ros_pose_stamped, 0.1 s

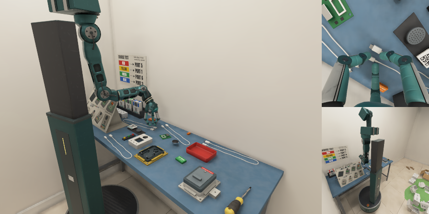R 338 -231 867, 0 -6 -100, 5 100 -6, 24, tips 0 -20 153, 17 10 152, -17 10 152. Base. Camera -645 -877 1404, 81 48 -33, 50 -86 0
pose: {position: {x: 0.3383, y: -0.2311, z: 0.8670}, orientation: {x: 0.023, y: 0.999, z: -0.028, w: 0.000}}
gripper: {position: 0.0235}
thumb: {thumb_x: 0.0000, thumb_y: -0.0203, thumb_z: 0.1528}
index: {index_x: 0.0173, index_y: 0.0100, index_z: 0.1522}
middle: {middle_x: -0.0173, middle_y: 0.0100, middle_z: 0.1522}
base: {forward: 0.0000, left: 0.0000, turn_left: 0.000}

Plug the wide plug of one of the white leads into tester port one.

pose: {position: {x: 0.3289, y: -0.2338, z: 0.8482}, orientation: {x: 0.023, y: 0.999, z: -0.028, w: 0.000}}
gripper: {position: 0.0237}
thumb: {thumb_x: 0.0000, thumb_y: -0.0202, thumb_z: 0.1528}
index: {index_x: 0.0175, index_y: 0.0103, index_z: 0.1523}
middle: {middle_x: -0.0174, middle_y: 0.0103, middle_z: 0.1523}
